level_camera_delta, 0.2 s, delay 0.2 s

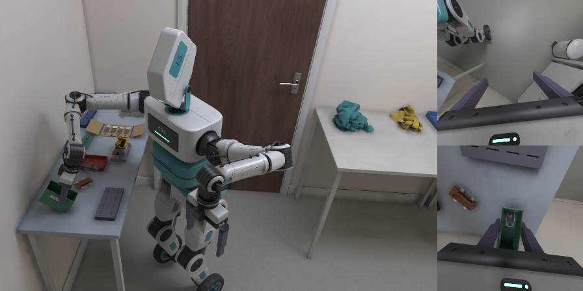R -573 1176 1144, -32 95 1, -2 0 -100, 54. L 27 950 767, 0 100 0, 70 0 -71, 128. Base. Camera 1262, 4 60 80, 100 -7 0

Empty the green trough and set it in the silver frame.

R511500500500500515496 L500500500 B500500500
